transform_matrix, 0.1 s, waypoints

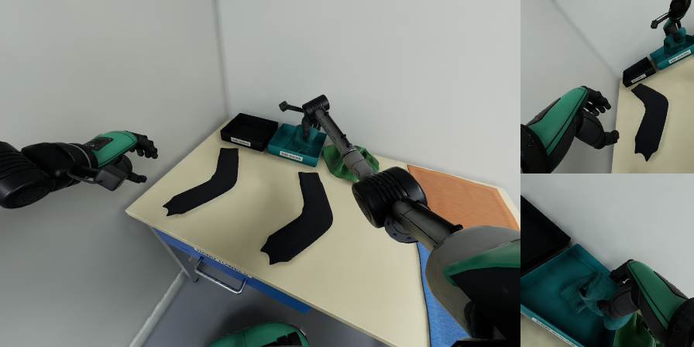R 721 -390 898, 13 -9 -99, 84 -53 15, 16, tips 15 26 125, 21 57 126, 4 57 125, -13 51 123, -27 53 110. L 501 144 1027, 36 -13 -92, -85 35 -38, 46, tips 15 -16 124, 21 -77 125, 4 -77 125, -12 -77 122, -27 -79 109. Base. Head -15 40. Camera 122 -22 1331, 68 -20 -71, -26 -97 2
right matrix: 0.534 0.836 0.127 0.721 0.845 -0.527 -0.090 -0.390 -0.008 0.155 -0.988 0.898; gripper: 0.016; thumb: 0.015 0.026 0.125; index: 0.021 0.057 0.126; middle: 0.004 0.057 0.125; ring: -0.013 0.051 0.123; little: -0.027 0.053 0.110
left matrix: -0.377 -0.853 0.362 0.501 -0.926 0.353 -0.132 0.144 -0.015 -0.385 -0.923 1.027; gripper: 0.046; thumb: 0.015 -0.016 0.124; index: 0.021 -0.077 0.125; middle: 0.004 -0.077 0.125; ring: -0.012 -0.077 0.122; little: -0.027 -0.079 0.109
base: 0.000 0.000 0.000
head: -0.263 0.696

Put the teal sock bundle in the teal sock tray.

right matrix: 0.534 0.835 0.133 0.731 0.845 -0.526 -0.094 -0.393 -0.009 0.163 -0.987 0.888; gripper: 0.001; thumb: 0.015 0.029 0.124; index: 0.021 0.056 0.124; middle: 0.004 0.056 0.125; ring: -0.013 0.050 0.122
left matrix: -0.387 -0.850 0.358 0.501 -0.922 0.362 -0.135 0.144 -0.015 -0.383 -0.924 1.027; thumb: 0.015 -0.017 0.125; index: 0.021 -0.077 0.126; little: -0.028 -0.078 0.110
